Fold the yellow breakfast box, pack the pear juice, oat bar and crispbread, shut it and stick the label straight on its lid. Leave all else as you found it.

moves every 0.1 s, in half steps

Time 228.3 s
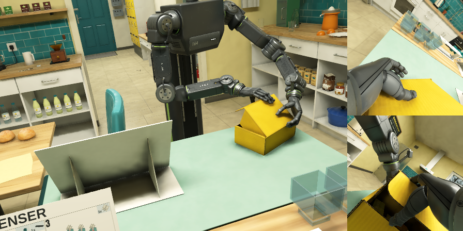C523 R586628547544578457555438444081t513489602i518593603m504589606r489590602l476588586e478610577 L599634522415537462447452570045t514490605i518432605m504432605r490432602l475429592e621583626

Rt496505501l501500500 Lr500511498l500517500
Lt494498499i500502500m500501500r500504500l502505500
Lt498491499i499505500m500502500r500501500l502502500
Lt499488499i499506500m500503500l502502500
Lt498492499i500503500m500501500r500501500l500504501
Ri499473506 Lt498498500i500499500r499501500l499504501
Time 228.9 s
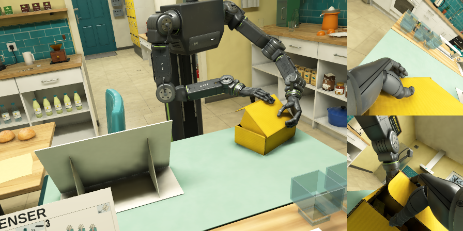C523 R586628547544579457555438444081t513489602i518593603m504589606r489590602l477588585e478610577 L599634523415537462448452570032t514481604i517437605m504435605r491427602l479424590e621583627

Lt498503500m500499500r499501500
Lt498505501i500497500m500499500r499501500
Lm500499500r499501500
Ri500472507 Lt498506501i500498500m500499500
Lt498506500r499501500
hold
Li500499500m500499500
Rl499500500 Lt497505500
Ri500476505
Ri500477505
Ri500477505
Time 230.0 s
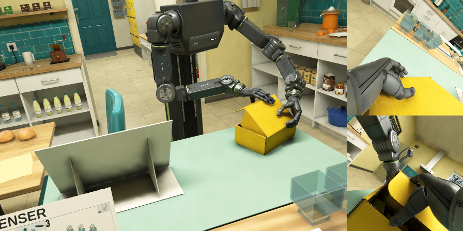C523 R586628547544579457555439444081t513489602i518592603m504589606r489590602l476588586e478610577 L599634522415537463448451570038t515484604i517433605m504432605r490425602l479423590e621583626

Ri500476506
hold
hold
Ri499475506
hold
Lt497505501
hold
hold
hold
hold
Rt497505500i500475506
hold
hold
hold
hold
Rt497503501
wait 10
Ri500475506
hold
hold
hold
hold
hold
hold
Rl500500499
hold
hold
hold
hold
Rl500501499
hold
hold
Ri499475506
Rl499501499
Rl499501499
Rl499501499 Lr500501501
Rl499502498
hold
Rl499502498 Lr499500500
Ri500474506l499502498
Rl499503498
Rl499503497
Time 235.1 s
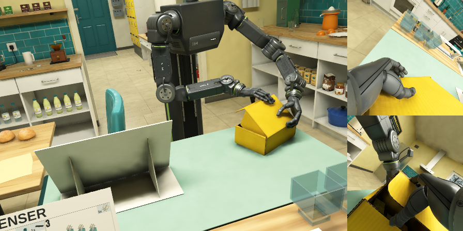C523 R586628547544579457555439444081t513489602i518592603m504589606r489590602l476589585e478610577 L599634522415537463448451570039t516484604i517433605m504432605r489423602l479423590e621583626

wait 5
Ri500474506l500503498
Rl500501500
R504512491l500499501
R498500500
R490482510
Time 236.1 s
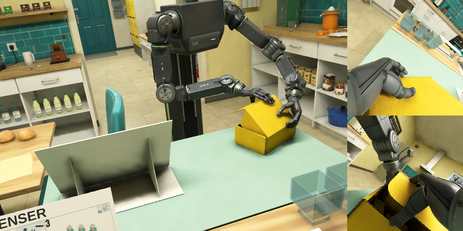C523 R586628547543579457555439443081t513490602i518591604m504589606r489590602l476589585e478610577 L599634522415537463448451570039t516485604i517433605m504432605r489423602l479424590e621583626

R480460522508500509500i499475505
R471438532512500512500e491500504
R466420537515498514500
R466416539515498514500i500486502
R473434531510498510500t499501500i500495501
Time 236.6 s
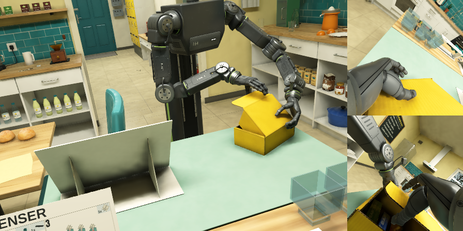C523 R581617552538584463559446439073t510493603i517569608m504589606r489590602l476588586e477610579 L599635523415537462448450569043t514489605i517433605m504432605r489424602l477429591e622583627

Rt502498501i500514498
R492482510503500504500t502496501i500519497
Rt502497500i500517496
R496498501
Rt501500500
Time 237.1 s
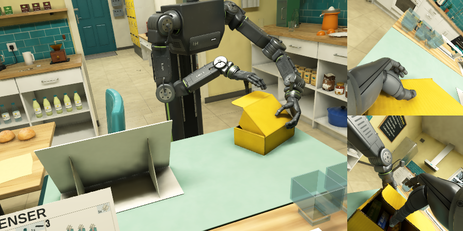C523 R579612555536587465561450438081t512490603i517587605m504589606r489590602l476588586e477610580 L599635523415537462447450569043t514489605i517433605m504432605r489424602l477429592e622583627

Ri500503499
R502502498507500507500
R505506493515500516500
R506510491520498523500
R508510488523498526500
R508510488523496526500
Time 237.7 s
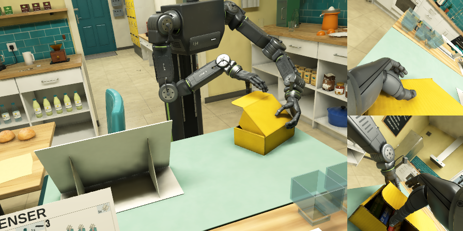C523 R580613554529591472564460435081t513490603i517589604m504589606r489590602l476588586e482610579 L599635523415537462447450569043t514489605i517433605m504432605r489424602l477429592e622583627

R508510488523496524500
R506512491517498517500
R505512493508498509500
R503514493500500500500
R503518495495500493500
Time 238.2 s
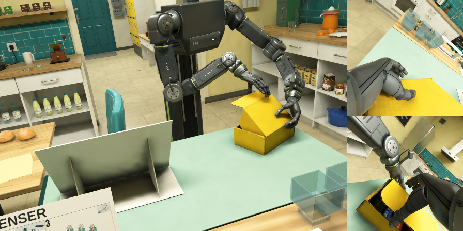C523 R582616552517597483570476432081t513488602i517589604m504589606r489590602l476588586e488609577 L599635523415537462447450569043t514489605i517433605m504432605r489424602l477429592e622583627

R501522494487500486500
R501524496480500481500
R501524494475500476500t500505502
R503524493475500472500t499507502
R503526493475500474500
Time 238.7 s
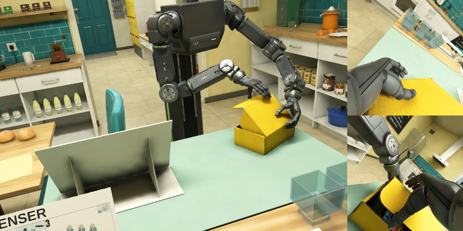C523 R583620551528592472566460436081t513486602i517589604m504589606r489590602l476588586e481610578 L599635523415537462447450569043t515488605i517433605m504432605r489424602l477428591e622583627

R504524491477498476500t499508502
R506524489480498479500t499508502
R510524486485498482500
R512524486487500486500t499506502
R513522483
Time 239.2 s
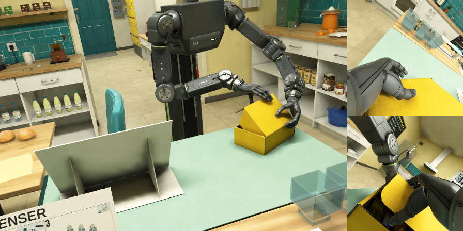C523 R584624549539584462560445442081t513490603i517589604m504589606r489590602l476588586e477610580 L599635523415537462447450569042t515487605i517433605m504432605r489424602l477428591e622583627

R515522481498500498500t499505502
R515520479505500503500t499506502
R511516484505500505500
hold
R503502495502500502500t499508502
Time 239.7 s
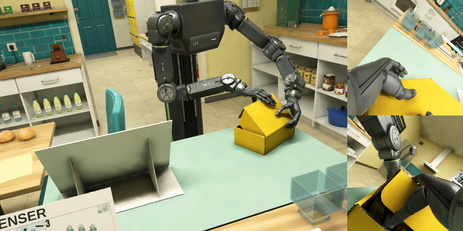C523 R587629545539583461560445442081t513488603i517590604m504589606r489590602l476588586e480610579 L599635523415537462448450569042t515488605i517433605m504432605r489424602l477428591e622583627

hold
hold
Rt500507502i501499500
R500500498
R501502494503500504500
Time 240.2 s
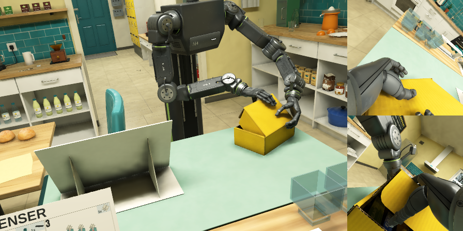C523 R587629545539584462560446441081t512489603i518588605m504589606r489590602l476588586e480610578 L599635523415537462447450569043t515488605i517433605m504432605r489424602l477428591e622583627

R504504491507498507500t500508502
R504496491508498509500i500502499
R505482493508500509500t500509502
R506472491503500504500i500503499
R508468490500500500500t499510503i500502500m500498500r500498500l500498501
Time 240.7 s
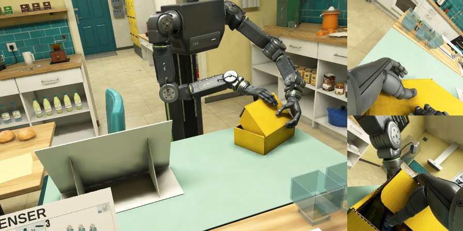C523 R588627544535587466563451439081t513490603i518588605m504589606r489590602l476588586e483610576 L599634523415537462448449568042t518488605i517433605m504432605r489424602l477429592e622583627

R506468491497500496500t499506502m500495500r500495500l500496502
R504470491495500495500
R501480494497500496500t500501500m500496500r500495500 Lt492503500i500499500r500508500l500501500
R501490494t500501500m500496500r500495500 Lt490504500
R499496496500500500500m500496500 Lt488505500
